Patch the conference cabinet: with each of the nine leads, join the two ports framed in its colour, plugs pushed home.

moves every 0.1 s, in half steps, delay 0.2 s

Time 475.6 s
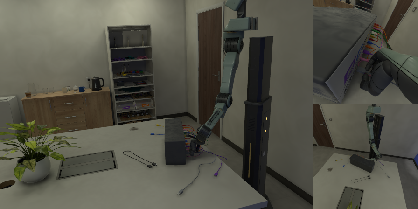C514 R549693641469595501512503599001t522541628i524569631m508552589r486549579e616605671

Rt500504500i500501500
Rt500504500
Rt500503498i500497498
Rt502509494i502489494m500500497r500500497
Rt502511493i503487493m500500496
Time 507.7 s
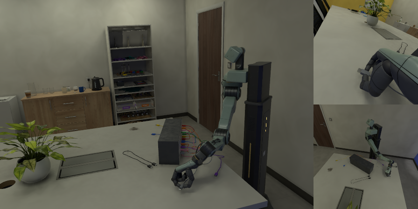C514 R521693543485593468410500543004t522538629i524569631m508553578r486551569e600656627

R500480500e501480502
R501474502e501474502
R501470502e501470502
R500464500e500464500
R500458500e500462500
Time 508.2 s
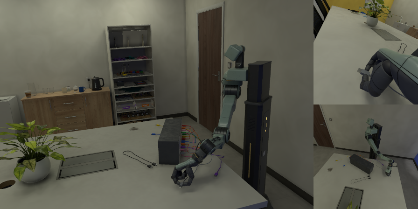C514 R521688543485593468410500543004t522538629i524569631m508553578r486551569e600650627

R500452500e500460500
R500454500e500460500
R500460500e500462500
R500466500e500464500
R500464500e501464502
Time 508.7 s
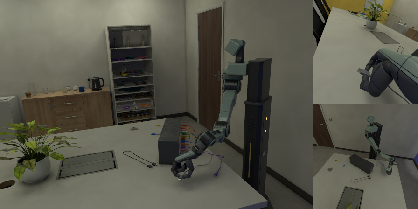C514 R521675543485593468410500543004t522538629i524569631m508553578r486551569e600639626

R502462501e501464502
R502460501e501462502
R500460500e500460500
R500462500e500460500
R500460500e500460500
